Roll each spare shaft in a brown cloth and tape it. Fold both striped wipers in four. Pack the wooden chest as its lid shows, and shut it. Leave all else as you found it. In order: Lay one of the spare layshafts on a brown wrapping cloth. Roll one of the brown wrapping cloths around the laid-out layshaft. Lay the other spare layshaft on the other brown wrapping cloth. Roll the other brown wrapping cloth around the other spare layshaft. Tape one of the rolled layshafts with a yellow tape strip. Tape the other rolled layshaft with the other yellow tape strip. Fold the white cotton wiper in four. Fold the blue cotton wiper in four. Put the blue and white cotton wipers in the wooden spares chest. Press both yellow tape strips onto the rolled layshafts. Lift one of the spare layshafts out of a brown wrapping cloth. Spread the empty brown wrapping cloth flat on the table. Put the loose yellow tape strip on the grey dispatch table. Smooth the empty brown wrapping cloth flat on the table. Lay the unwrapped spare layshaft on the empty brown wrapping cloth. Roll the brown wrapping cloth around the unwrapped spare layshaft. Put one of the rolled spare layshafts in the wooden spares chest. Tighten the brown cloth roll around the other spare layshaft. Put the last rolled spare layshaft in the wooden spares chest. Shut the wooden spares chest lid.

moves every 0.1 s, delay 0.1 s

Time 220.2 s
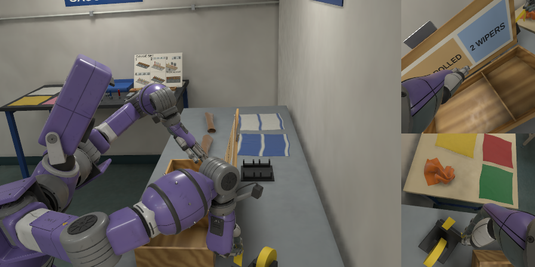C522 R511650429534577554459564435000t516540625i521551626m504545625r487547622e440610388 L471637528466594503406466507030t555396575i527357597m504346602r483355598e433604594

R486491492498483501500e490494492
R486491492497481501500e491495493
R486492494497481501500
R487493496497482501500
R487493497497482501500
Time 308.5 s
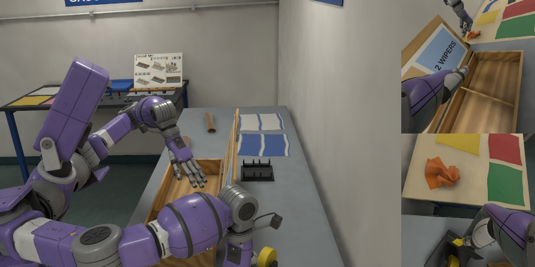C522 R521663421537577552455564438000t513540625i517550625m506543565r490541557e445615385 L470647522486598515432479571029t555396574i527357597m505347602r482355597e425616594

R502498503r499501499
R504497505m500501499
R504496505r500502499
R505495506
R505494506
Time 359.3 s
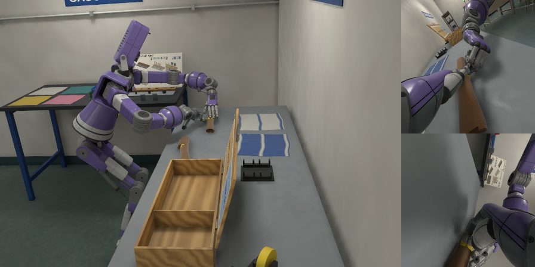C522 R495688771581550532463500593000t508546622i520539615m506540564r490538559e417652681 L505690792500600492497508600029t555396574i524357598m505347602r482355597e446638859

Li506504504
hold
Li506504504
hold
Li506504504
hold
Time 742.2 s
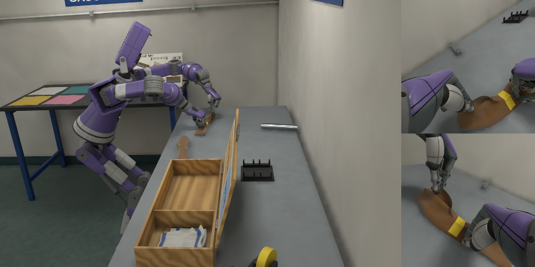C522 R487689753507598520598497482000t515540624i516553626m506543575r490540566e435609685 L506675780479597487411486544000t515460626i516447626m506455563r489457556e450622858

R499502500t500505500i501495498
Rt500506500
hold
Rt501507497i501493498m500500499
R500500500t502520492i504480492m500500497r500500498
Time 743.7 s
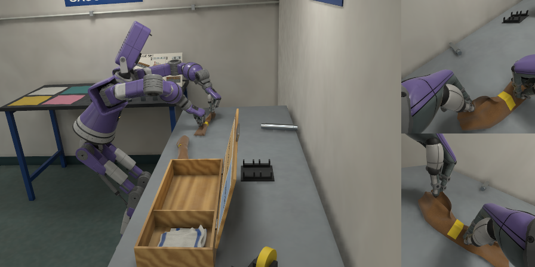C522 R488687753506598520598497482000t511544625i517550625m506544565r490541558e435607685 L506675780479597487411486544000t515460626i516447626m506455563r489457556e450622858

Rt504513495i502487495m500500502
Rt504520491i504480491m500500499r500501499
Rt503515493i503485493m500500497r500501497
Rt502506497i502494498
Rt502503498i499498499m500501498r500501498
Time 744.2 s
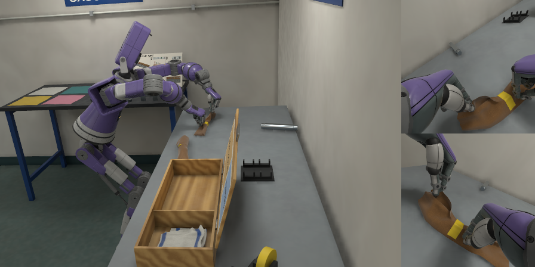C522 R488687753506598520598497482000t513545623i523548625m506544564r490543557e435607685 L506675780479597487411486544000t515460626i516447626m506455563r489457556e450622858

Rt503509497i496493497m500501501r500500501
Rt506521491i501478488m500500502r500499502
Rt508528487i504472483m500500501r500500501
Rt508521489i503478487m500500498r500501499
Rt507509496i502493496m500501497r500501498
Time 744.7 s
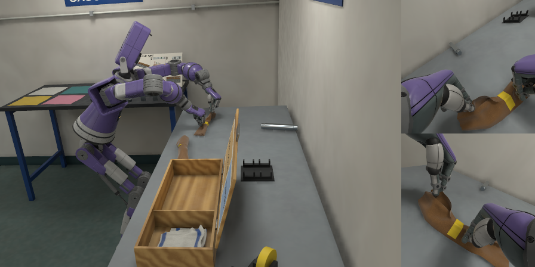C522 R488687753506598520598497482000t509553620i519539620m506545564r490543557e435607685 L506675780479597487411486544000t515460626i516447626m506455563r489457556e450622858

Rt506501501i501502501r500501498
Rt505493504i500509503m500501497r500501498
R499500501m500499501r500500501
R498501503500501499500t504495502i500506502m500498503r500498503
R497502505m500498505r500498504
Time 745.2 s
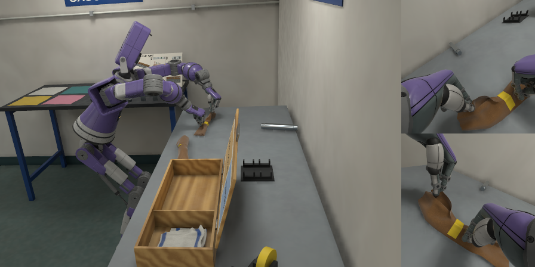C522 R487687754507598520598497482000t508550622i519543621m506545563r490543556e435608685 L506675780479597487411486544000t515460626i516447626m506455563r489457556e450622858

R497504505499500498500i501505502r500499503
R498506503m500499503r500499502
R499507501500500500500i501505502m500499502
R500506499t503496502r500500501
R501504499t504505499i502496499m500500502r500500501
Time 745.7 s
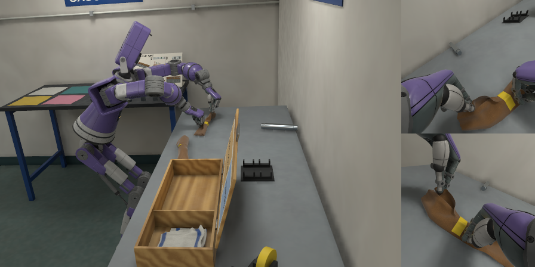C522 R486690755508598520598495482000t509550621i520544621m506544566r490541560e436610686 L506675780479597487411486544000t515460626i516447626m506455563r489457556e450622858

Rt506517493i503486493m500500501
R500502500t507523488i504479488m500500499r500501498
Rt506522489i503482489m500500497
Ri505483490m500500498r500501497
Rt509521490m500500498r500501498
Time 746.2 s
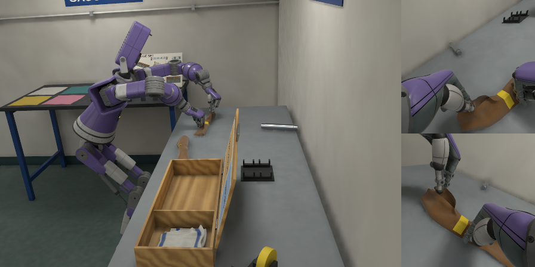C522 R486690755508598520598495482000t508553620i519538620m506546566r490542558e436610686 L506675780479597487411486544000t515460626i516447626m506455563r489457556e450622858

Ri504484490 L500502503498500501500
Rr500500499 L500504507497500502500
Rt510521489i504483489 L500505510496500502500
L500504509495500502500
L500505509495500502500
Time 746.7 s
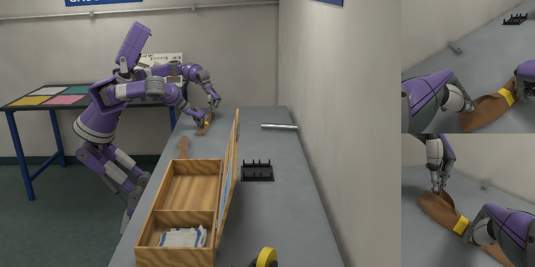C522 R486690755508598520598495482000t508554620i519538620m506547565r490543556e436610686 L506677783477596482411487544000t515460626i516447626m506455563r489457556e448624861

Rt510521490 L501505509496500502500
hold
L500500502499500501500
Rm500499498 L500500500
hold
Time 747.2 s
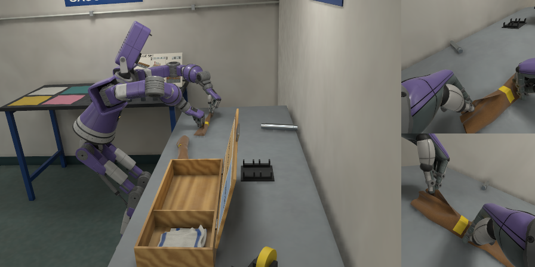C522 R486690755508598520598495482000t508553621i519539620m506547566r490543556e436610686 L505678785475594478412487545000t515460626i516447626m506455563r489457556e447626864

hold
L500501502
L500502503
L499502505
L499502505
L500502505
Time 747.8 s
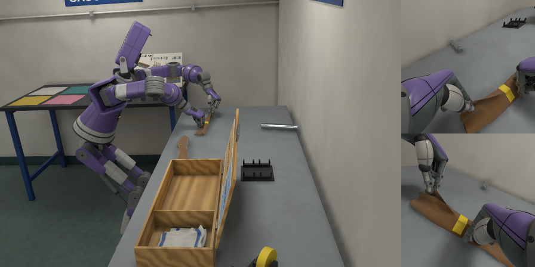C522 R486690755508598520598495482000t508553621i519539620m506547565r490543556e436610686 L505679787475594478412487545000t515460626i516447626m506455563r489457556e446626865

L500503505
hold
hold
hold
hold
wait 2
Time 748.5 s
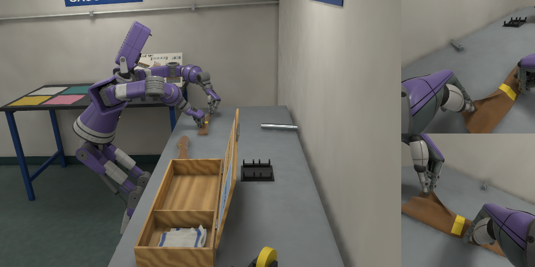C522 R486690755508598520598495482000t508553621i519539620m506547565r490543556e436610686 L505679788475594478412487545000t515460626i516447626m506455563r489457556e445627866

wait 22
Li507534481
Lt503471488i505527487m500500502r500500502
Lt501492496i501507496m500501506r501501505
Lt500511499i499489500m500503509r501503509
Lt500514499i498482500m500501508
Lt500517498i498483499m500500506r500501505
Lt500509499i499492499m500500502
Lt500503500i500500499m500500502r500500501
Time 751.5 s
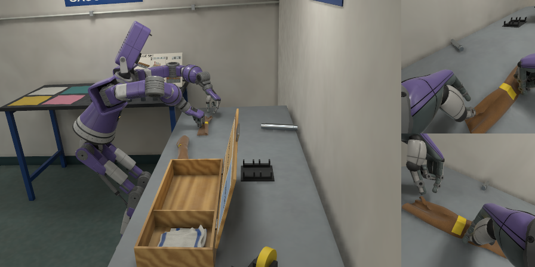C522 R486690755508598520598495482000t508553621i519539620m506547565r490543556e436610686 L505679788475594478412487545014t515474624i515431625m506457573r490460565e445627866

Lt500499501i500502501r500500501
hold
Lt500499500
hold
hold
L500500500499499499500
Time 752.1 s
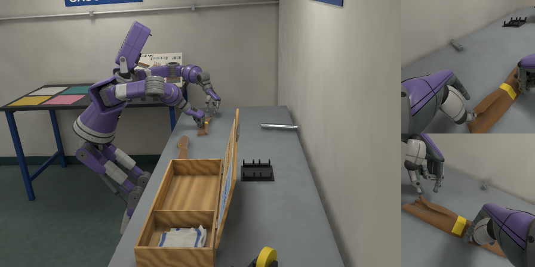C522 R486690755508598520598495482000t508553621i519539620m506547565r490543556e436610686 L505679788475594478412487545014t515474625i515432626m506457574r490460566e445627866

R500502499501499500500 L500500499499499497500
R500502499502498500500e498498498 L500500498498499495500
R500502499502498500500e498498498 L499500496497499494500
R500502499502497500500e497502495 L497500495496499492500
R500502499503496500500 L495500493496499491500
